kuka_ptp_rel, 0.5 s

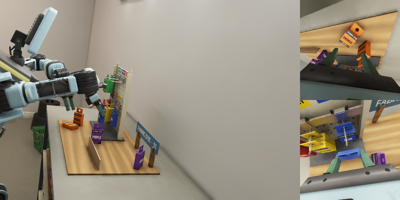R joints 141 19 -103 103 -108 81 94, 576 -56 990, 57 -8 -82, -14 -99 0, 55. L joints 137 50 -99 130 -92 61 -132, 447 116 959, 27 -38 -89, 58 80 -16, 72. Torso joints 366. Base. Camera -5 -1538 1420, 50 84 -19, 87 -47 17

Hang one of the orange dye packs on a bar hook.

R: GRIP(52.2)
L: PTP_REL {A1 -3.02, A2 -0.02, A3 -0.03, A4 0.67, A5 -1.53, A6 -2.55, A7 -19.81}
